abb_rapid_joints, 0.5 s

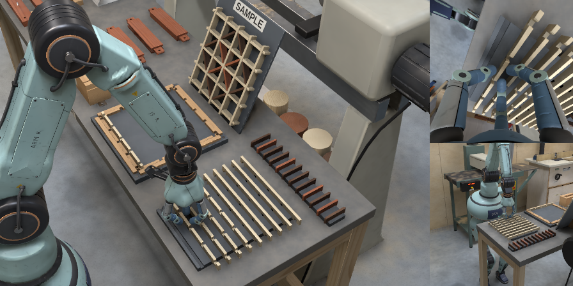R joints 12 11 134 4 25 -15, 308 -70 36, 0 0 -100, 100 -1 0, 20, tips 0 -18 146, 15 9 146, -15 9 146. Torso joints 244. Base. Camera -65 -781 1092, 38 59 -71, 84 -55 -1
MoveAbsJ [11.8,11.5,134.3,4.1,25.4,-14.7], vmax, fine, tool0;
g_MoveTo 20.0;
Set_thumb [0.0,-18.4,146.1];
Set_index [15.4,9.1,146.4];
Set_middle [-15.3,9.0,146.2];
Set_torso [243.9];
Set_base [0.0,0.0,0.0];

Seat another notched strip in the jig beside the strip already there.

MoveAbsJ [11.8,12.4,134.4,4.3,24.3,-14.8], vmax, fine, tool0;
g_MoveTo 18.3;
Set_thumb [0.0,-16.4,146.1];
Set_index [13.5,8.1,146.4];
Set_middle [-13.8,8.0,146.2];
Set_base [-0.1,-0.2,0.0];
